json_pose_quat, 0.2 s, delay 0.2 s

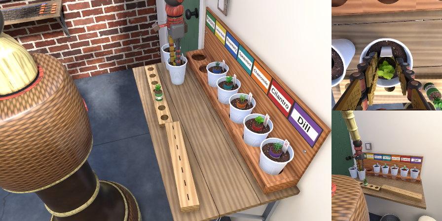R 643 58 123, 0 0 -100, -28 -96 0, 32. Base. Camera 169 -741 722, 32 64 -70, 86 -50 -6
{"arm": {"position": [0.643, 0.058, 0.123], "rotation": [0.001, 0.990, -0.139, 0.000], "gripper": 0.032}, "base": [0.000, 0.000, 0.000]}

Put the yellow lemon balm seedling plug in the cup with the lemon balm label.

{"arm": {"rotation": [0.001, 0.990, -0.139, -0.001], "gripper": 0.039}}
